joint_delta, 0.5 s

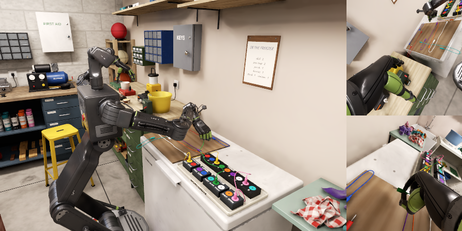R joints 70 24 -72 77 33 -112 130, 592 -223 70, 21 0 -98, 6 -100 2, 0, tips 17 35 106, 19 56 108, 6 44 66, -10 39 59, -21 40 54. L joints 97 94 -47 112 115 -99 -2, 301 400 367, -1 0 -100, -87 49 1, 96, tips 15 12 123, 21 -106 124, 4 -106 125, -13 -107 122, -28 -104 102. Torso joints 429. Base. Camera -200 -1198 686, 46 82 -34, 87 -49 0

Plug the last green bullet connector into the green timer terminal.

R634579419537652512287500t501508497i501492496m500501497r500502497l500501499 L499501500500500501499500 B500500500
